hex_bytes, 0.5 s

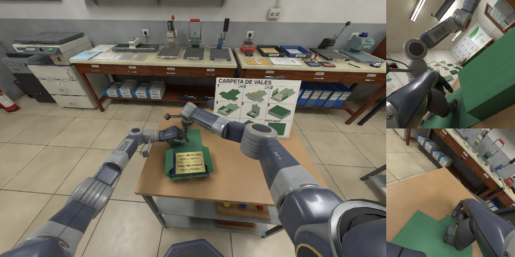R -45 589 595, 0 100 -2, -12 2 99, 10, tips 18 32 105, 17 71 107, 7 43 72, -10 40 64, -22 40 58. L -42 561 470, 69 71 14, -71 70 -8, 8, tips 16 -31 122, 15 -64 125, 6 -44 74, -10 -40 66, -21 -39 60. Base. Camera 585, 0 70 71, 100 0 0

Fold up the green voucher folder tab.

800800800800800800FFF80782C7F280A7C27EC8008027C48018007C880580B7E07FC8028028008008009888007F0808800800800800800800800800800800800800800800800
